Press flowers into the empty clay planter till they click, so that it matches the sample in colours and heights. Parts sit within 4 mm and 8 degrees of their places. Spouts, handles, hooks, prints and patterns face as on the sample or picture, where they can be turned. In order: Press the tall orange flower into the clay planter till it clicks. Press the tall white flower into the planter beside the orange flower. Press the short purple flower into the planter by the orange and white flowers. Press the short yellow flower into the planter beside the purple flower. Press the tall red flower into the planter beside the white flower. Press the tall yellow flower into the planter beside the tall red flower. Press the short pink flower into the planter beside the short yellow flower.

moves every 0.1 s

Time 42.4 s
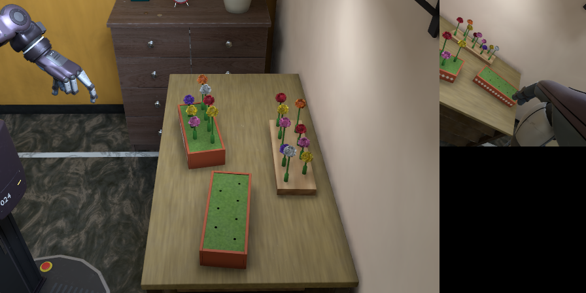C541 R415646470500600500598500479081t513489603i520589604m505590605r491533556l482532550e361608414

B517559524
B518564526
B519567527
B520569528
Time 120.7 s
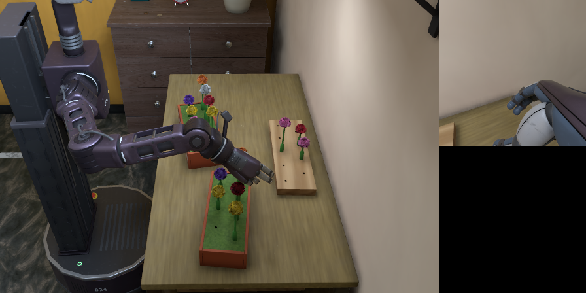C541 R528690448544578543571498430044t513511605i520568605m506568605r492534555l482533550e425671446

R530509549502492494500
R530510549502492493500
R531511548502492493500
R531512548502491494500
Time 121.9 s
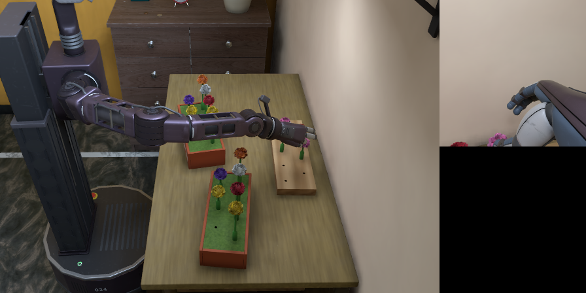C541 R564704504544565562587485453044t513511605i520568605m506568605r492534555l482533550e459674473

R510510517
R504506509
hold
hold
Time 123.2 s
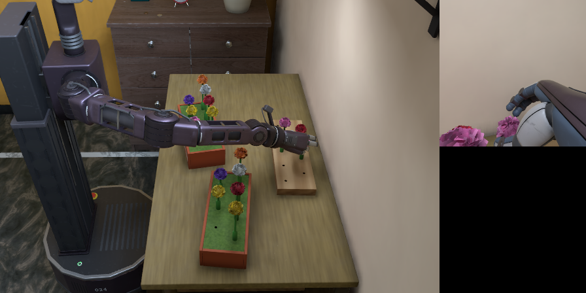C541 R567715508545564562587485453037t513514605i520564605m506564605r492534555l482533550e462680478

Rt500504499m499498499
Rt500500499i500499500m500499500
Rt500501500
Rt500504500i500495500m500496500
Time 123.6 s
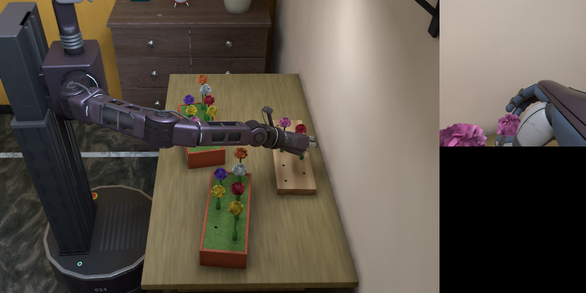C541 R567716508544564562587485453034t513516604i520562605m506562605r492534555l482533550e462680477

Rm500495500
Rt499500500i500494500m500499500
Rt500499500i500494500
Ri500494500
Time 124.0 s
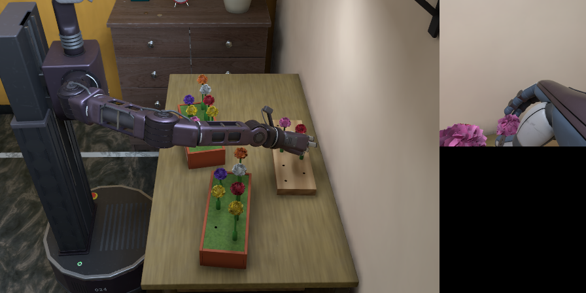C541 R567716508544564562587485453030t513516605i520556606m506561605r492534555l482533550e462680477

Rt500503499i499499499m500498499
Rt500507499i499499499m500497499r500500498l500501499
Ri499500499l501500498
R499497501i500498500r500500497
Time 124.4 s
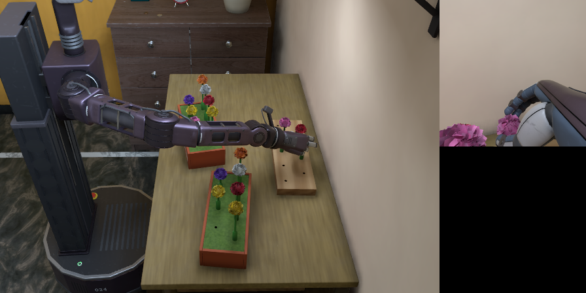C541 R567716508544564562587485453028t512517604i520556605m506560605r492534554l482533549e462680477

R499493501l500500498
R499487501m500497500r500501498
R498482501l500501499
R498478501
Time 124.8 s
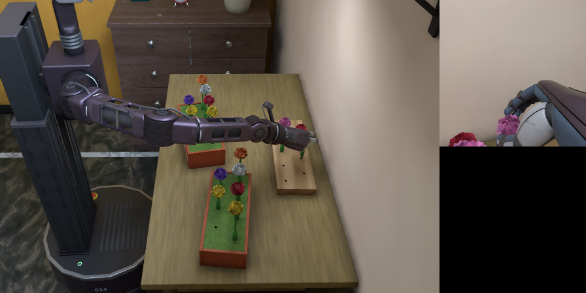C541 R567711508544565562587485453028t512518604i520556606m506560606r492535552l482533547e462678477

R498475501
R499479501
R499488501
hold
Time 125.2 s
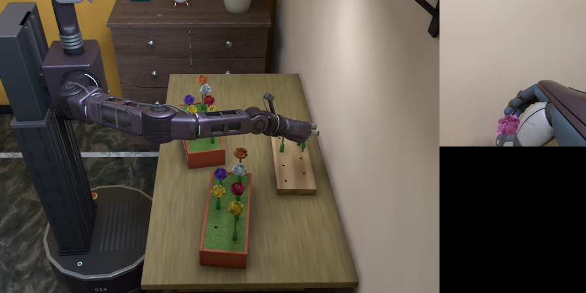C541 R567704508544565562587485453027t512518604i520556606m506560606r492535551l482534547e461675477

hold
hold
R492492495
R485485487
R476476476500501499500
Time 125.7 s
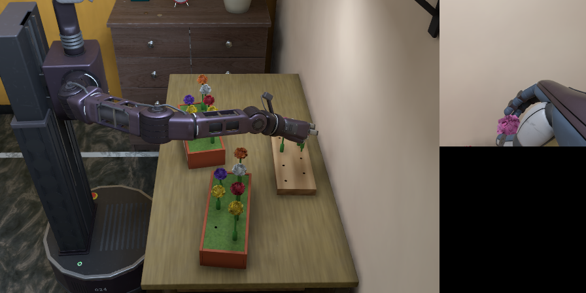C541 R565702505545565562587485453027t512518604i520556606m506560606r492535551l482534547e459673474

R470471470500503499500
R466468466500504500500
R465467465500505500500e464485468
R465468465500505500500
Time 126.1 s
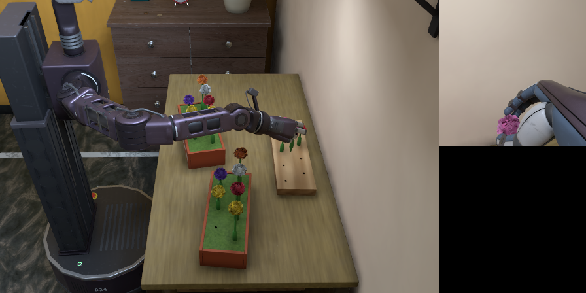C541 R553690492548564560584484449027t512518604i520556606m506560606r492535551l482534547e446667460

R465468465500506500500t501504500l500500499
R464468465500506500500
R464468464499507500500
R464470464499507500500
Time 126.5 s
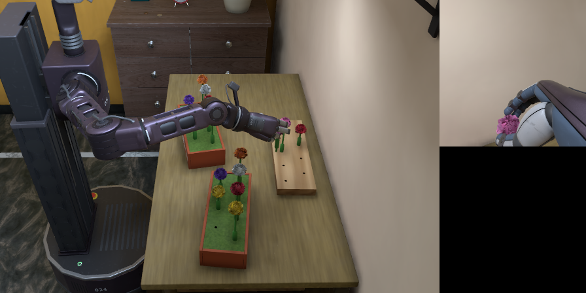C541 R539678477554564555579484441027t513518605i520556606m506560606r492535551l482534546e432666450

R465471463500507500500
R464473462500508500500
R464475461500508500500
R463477460500508501500
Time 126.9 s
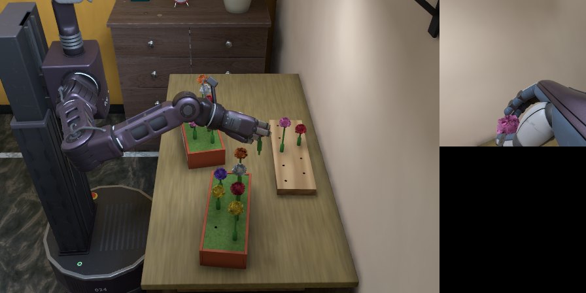C541 R525667461560564549572483433027t513518605i520556606m506560606r492535551l482534546e420670444

R463479460500507501500
R463482460500507500500
R463487460499508500500
R465502461499508500500
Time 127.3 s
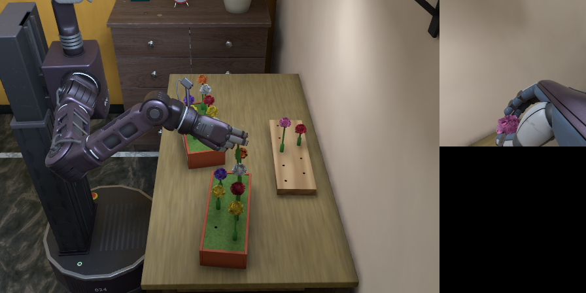C541 R510660444564564542565484426027t513518605i520556606m506560606r492535551l482534546e411675441

R469519465500507500500
R478538475500506500500
R487550486500506500500e477536499
R493557494500506500500
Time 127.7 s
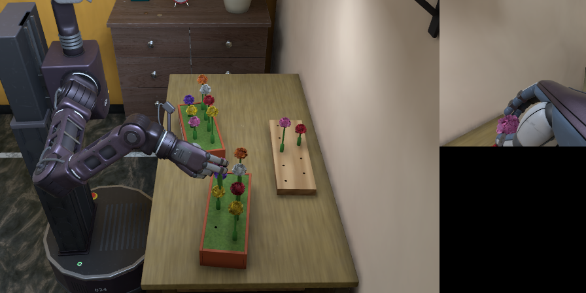C541 R500673433568564536558484420027t513518605i520556606m506560606r492535551l482534546e401688439

R495556497500505500500
R496552497499504501500
R497544498500503500500e486518503
R498534499e490515503
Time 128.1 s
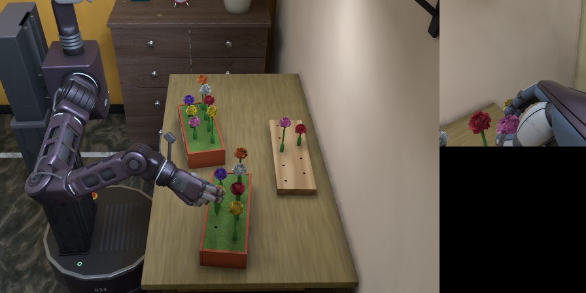C541 R499694431570564532553483417027t513518605i520556606m506560606r492535551l482534546e393697440

R498524500e493510502
R499515500e496504501
R500509501e498503501
R500504501
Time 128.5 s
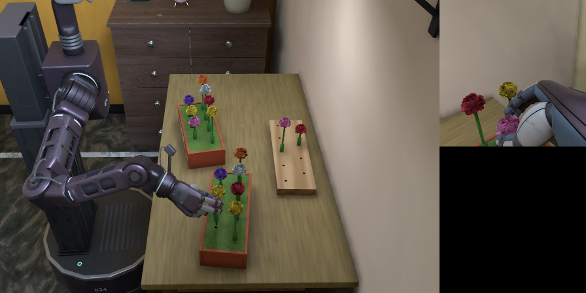C541 R498701431570564532552484416028t513517605i520556606m506560606r492535551l482534546e391700441

hold
R500500501
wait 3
R499501500
R499502499
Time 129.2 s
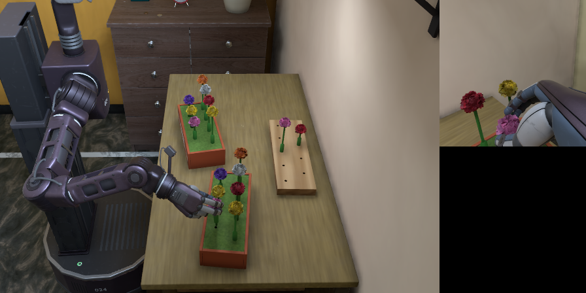C541 R498702431570564532552484416029t513517605i520556606m506560606r492535551l482534546e391701441

R499504499
R499505501
hold
R500501501
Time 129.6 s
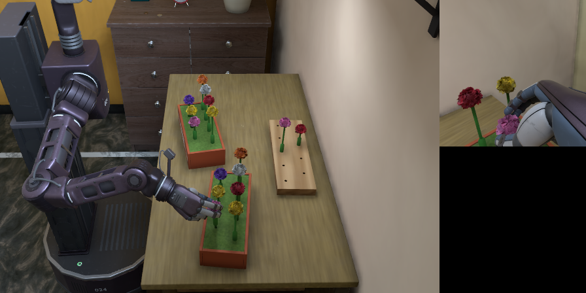C541 R498704430570564532552484416029t513517605i520556606m506560606r492535551l482534546e390701441

hold
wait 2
R500501502499500501500t500509498i499496499m499495498r500500499
R501503502t500514497i499494498m499492497r500500498l500501499
R501505502499500501500t500515497l500501498
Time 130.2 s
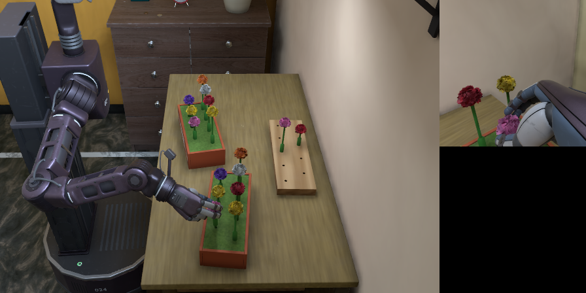C541 R498704430570564531553483417028t513517605i520556606m505560605r492535551l482534546e390701441

R501505502t500516496i499493498m500491497r500500498
R501505502499500501500r500501498l500501498
R501506502
R501506501
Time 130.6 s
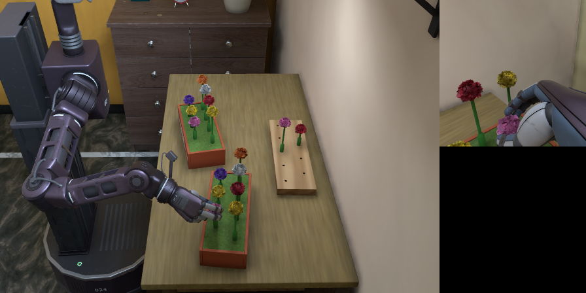C541 R498707431569566530553483417027t512518604i520555605m505560605r492536548l482535543e390701441

R500505501
R500506500i499493498r500501499
R500508500t500518496i499491498m500490497
R500510500t500519495i499490497m500489496
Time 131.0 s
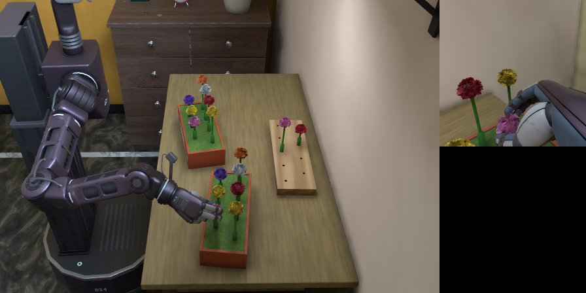C541 R498707431570565530553482417027t514518604i521556605m505560605r492536547l481535543e390701441

R500511500t499520495i498489497
R501500500500500501500m499488496
hold
hold
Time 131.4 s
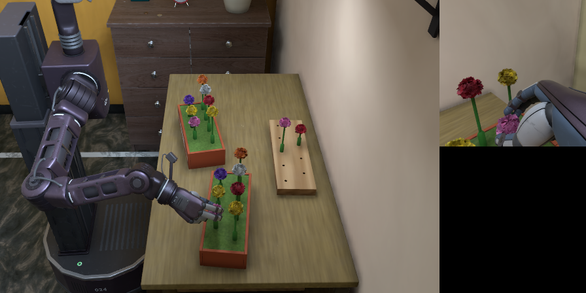C541 R499707431569565531553482417026t514518605i521555605m505559605r492537547l481535543e390701441

hold
hold
hold
R499499500500501501500
R499497500t499516496i499493498m500492497
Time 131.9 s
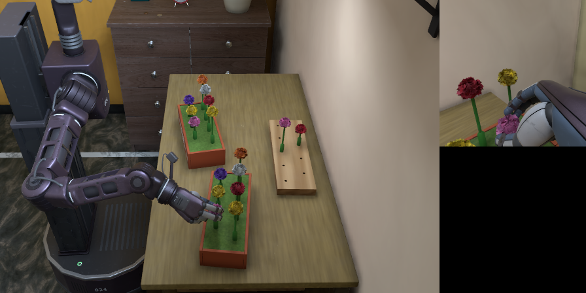C541 R498707431569566530553483417027t513518605i520555605m505559605r492537547l481535543e390701441

R499497500t500505499i500498499m500497499
R499497500500500500500t500499500i500501500m500501500
Rt501497500i500504500m500503500
Rt500496500i500505500m500505500
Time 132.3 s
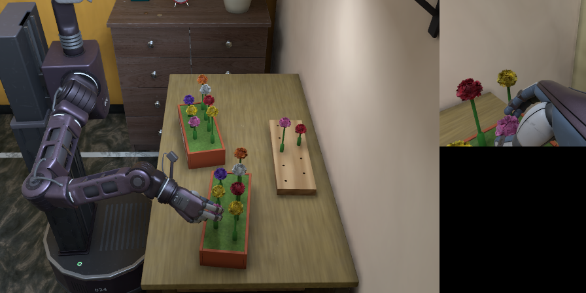C541 R498707431569566530553483417032t513514605i521557605m505561605r492537547l481535543e390700441

Rt500493500i500512500m500509500r500498502l501498502
Rm500506500r500499503l500499502
Rt500498500i499507500r500498505l500499504
Rr500499503l500499503
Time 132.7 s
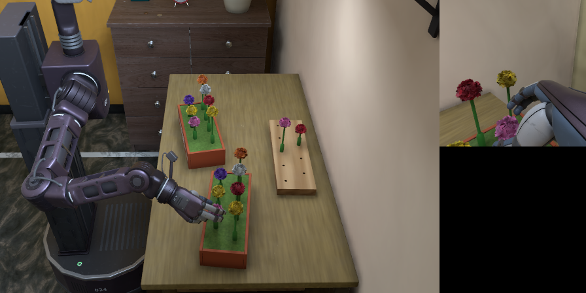C541 R498707431569566530553483417046t513509605i520567605m505568605r492535551l482534546e390700441

Rr500500502l501498503
Rt500501500r500500502l501499503
R500499501
R500497501
R500487501r500500502l500500501
R498476501
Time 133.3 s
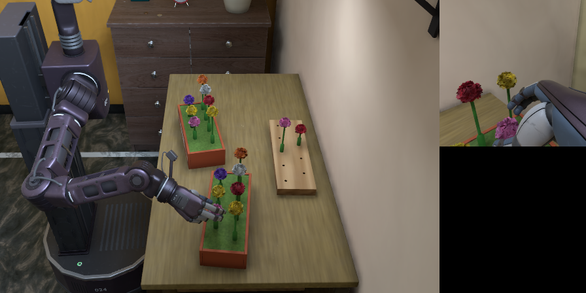C541 R498705431569566530553483417045t513510605i520568605m505568605r492534554l482533549e391700441

R493463500
R486454498r500499501e504496499
R482454497e503499500
R481460497
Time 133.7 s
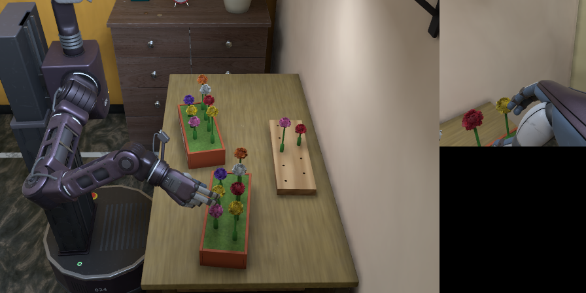C541 R494689430569566530552483417045t513510605i520568605m505568605r492534556l482533550e392698440

R485470498
R489479499
R495488500
hold
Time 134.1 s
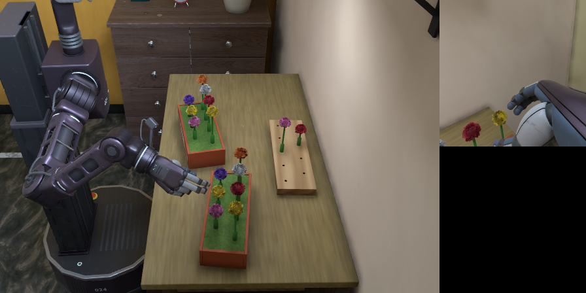C541 R489679429569566530553483417045t513510605i520568605m505568605r492533556l482533550e392696440

hold
R500500501
hold
hold
